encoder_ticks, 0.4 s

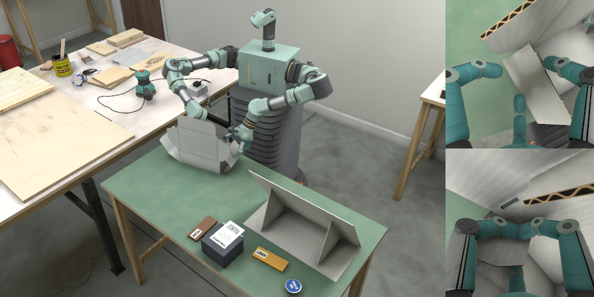R joints 101 24 -121 97 -123 72 118, 578 -135 11, 31 -6 -95, -47 86 -21, 0, tips 0 -8 127, 4 2 127, -12 -2 137. L joints 116 32 -125 116 -125 49 -1, 546 93 110, 47 -28 -84, 3 -94 33, 57, tips 0 44 145, 29 -16 134, -29 -17 134. Torso joints 282. Base. Camera 1721 837 1236, -65 -44 -62, -53 85 -4
3199,2322,675,3148,650,2868,3385,0,0,-8,127,4,2,127,-12,-2,137,3367,2414,622,3370,629,2610,2038,57,0,44,145,29,-16,134,-29,-17,134,282,0,0,2048

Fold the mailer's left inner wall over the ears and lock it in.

3181,2319,669,3129,660,2864,3376,11,0,3,120,-10,-5,113,23,-13,101,3363,2418,622,3360,639,2599,2025,64,0,54,147,29,-17,134,-29,-16,134,281,0,0,2048
